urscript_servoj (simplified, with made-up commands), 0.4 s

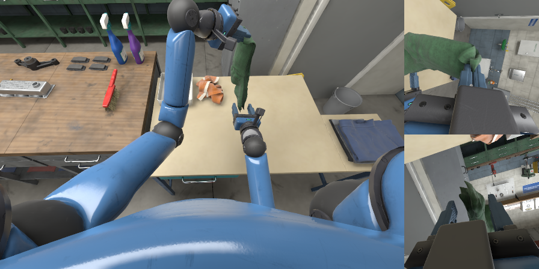R joints -4 -17 130 -9 -36 -167, 531 -208 1033, 97 -3 -22, 5 99 9, 60. L joints -25 49 102 36 -93 60, 603 -170 1305, 38 -82 -43, -1 -47 88, 5. Torso joints 688. Base. Camera 95 -4 1596, 48 -3 -88, -6 -100 0
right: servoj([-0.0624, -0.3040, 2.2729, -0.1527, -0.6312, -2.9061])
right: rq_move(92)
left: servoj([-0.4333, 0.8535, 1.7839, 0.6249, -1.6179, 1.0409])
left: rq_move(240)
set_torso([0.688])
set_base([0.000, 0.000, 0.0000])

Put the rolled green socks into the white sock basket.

right: servoj([-0.0347, -0.2446, 2.1719, -0.1124, -0.5491, -2.9514])
left: servoj([-0.4331, 0.8524, 1.7851, 0.6264, -1.6162, 1.0416])
left: rq_move(255)
set_base([0.000, 0.000, 0.0002])
